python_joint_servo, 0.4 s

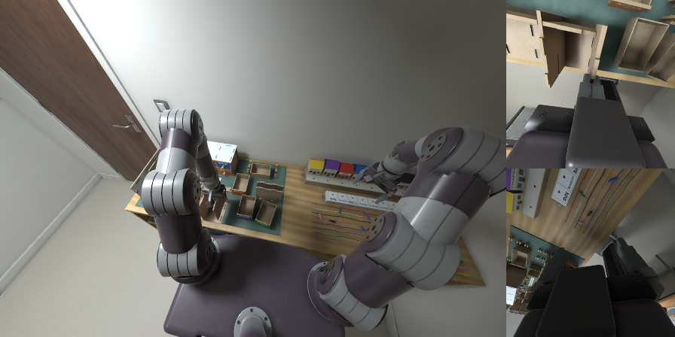R joints 26 26 15 95 0 44 21, 431 -370 365, -1 0 -100, -73 -69 0, 94. L joints 15 33 33 111 0 3 -15, 344 263 196, 0 0 -100, -1 -100 0, 5. Torso joints 930. Base. Camera 14 14 966, 58 12 -81, 20 -98 0
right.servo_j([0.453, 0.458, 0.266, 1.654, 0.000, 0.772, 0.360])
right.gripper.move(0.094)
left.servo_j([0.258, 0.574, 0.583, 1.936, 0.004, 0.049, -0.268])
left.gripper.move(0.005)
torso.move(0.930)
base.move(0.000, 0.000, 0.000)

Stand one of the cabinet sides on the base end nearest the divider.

right.servo_j([0.453, 0.497, 0.181, 1.707, 0.000, 0.764, 0.360])
left.servo_j([0.259, 0.620, 0.814, 1.698, 0.011, 0.007, -0.276])
left.gripper.move(0.000)
torso.move(0.928)
